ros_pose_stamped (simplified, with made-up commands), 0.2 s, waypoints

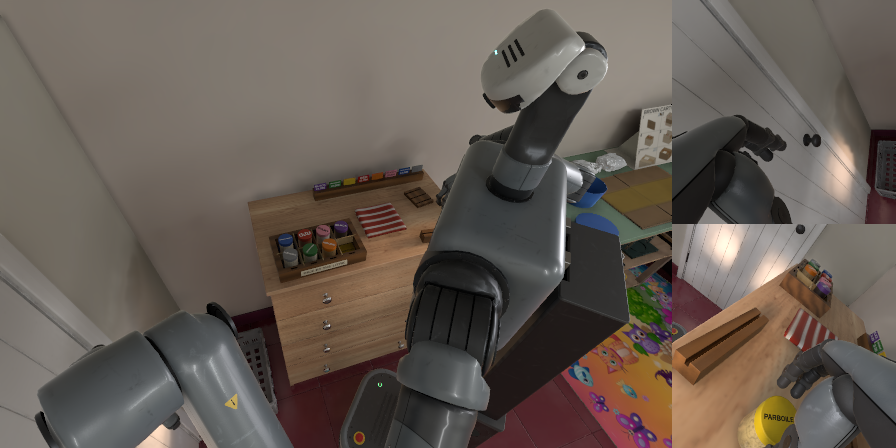R 129 -584 65, 0 0 -100, 72 70 0, 62, tips 17 7 124, 27 86 125, 6 86 125, -13 41 67. L 397 458 457, 0 0 -100, -100 0 0, 96, tips 17 13 122, 29 -106 123, 6 -107 125, -18 -107 121. Base. Camera 116 473 920, 30 -63 -72, -89 -45 2
right_pose: {position: {x: 0.1289, y: -0.5840, z: 0.0655}, orientation: {x: 0.388, y: 0.921, z: 0.002, w: 0.000}}
right_gripper: {position: 0.0623}
right_thumb: {thumb_x: 0.0168, thumb_y: 0.0073, thumb_z: 0.1237}
right_index: {index_x: 0.0271, index_y: 0.0859, index_z: 0.1249}
right_middle: {middle_x: 0.0056, middle_y: 0.0862, middle_z: 0.1250}
right_ring: {ring_x: -0.0131, ring_y: 0.0406, ring_z: 0.0666}
left_pose: {position: {x: 0.3974, y: 0.4576, z: 0.4567}, orientation: {x: 0.707, y: -0.707, z: 0.000, w: 0.000}}
left_gripper: {position: 0.0960}
left_thumb: {thumb_x: 0.0168, thumb_y: 0.0126, thumb_z: 0.1220}
left_index: {index_x: 0.0291, index_y: -0.1060, index_z: 0.1235}
left_middle: {middle_x: 0.0056, middle_y: -0.1069, middle_z: 0.1246}
left_ring: {ring_x: -0.0180, ring_y: -0.1070, ring_z: 0.1210}
base: {forward: 0.0000, left: 0.0000, turn_left: 0.000}

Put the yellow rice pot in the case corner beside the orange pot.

right_pose: {position: {x: 0.1292, y: -0.5843, z: 0.0590}, orientation: {x: 0.388, y: 0.922, z: 0.002, w: 0.001}}
right_thumb: {thumb_x: 0.0169, thumb_y: 0.0069, thumb_z: 0.1237}
right_index: {index_x: 0.0269, index_y: 0.0862, index_z: 0.1249}
right_middle: {middle_x: 0.0056, middle_y: 0.0865, middle_z: 0.1250}
right_ring: {ring_x: -0.0133, ring_y: 0.0405, ring_z: 0.0661}
left_pose: {position: {x: 0.3974, y: 0.4573, z: 0.4567}, orientation: {x: 0.707, y: -0.707, z: 0.000, w: 0.000}}
